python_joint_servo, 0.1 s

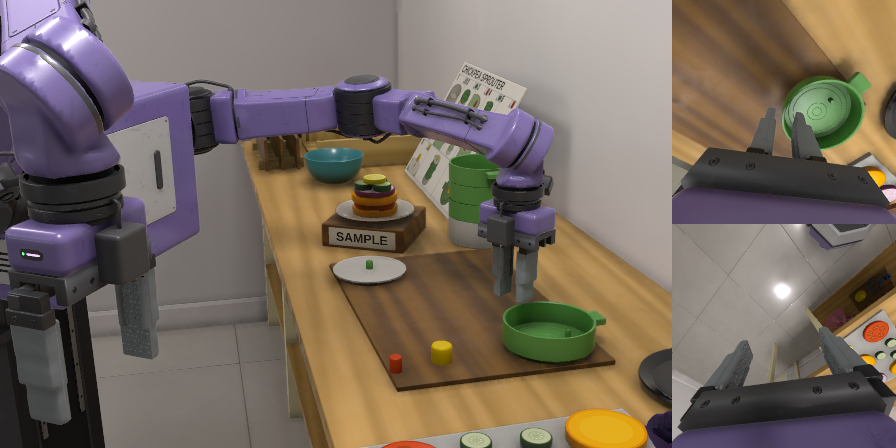R joints 150 0 -46 83 49 -91 -20, 468 -502 249, 0 0 -100, 0 100 0, 94. L joints 95 25 84 61 -50 -107 -43, 633 171 75, 0 0 -100, 92 -39 0, 26. Torso joints 675. Base. Camera 867 -954 543, -39 87 -31, 92 40 -3
right.servo_j([2.613, -0.005, -0.801, 1.447, 0.856, -1.585, -0.354])
right.gripper.move(0.094)
left.servo_j([1.654, 0.435, 1.460, 1.060, -0.869, -1.874, -0.759])
left.gripper.move(0.026)
torso.move(0.675)
base.move(0.000, 0.000, 0.000)

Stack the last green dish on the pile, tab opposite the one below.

left.servo_j([1.650, 0.434, 1.460, 1.058, -0.874, -1.869, -0.770])
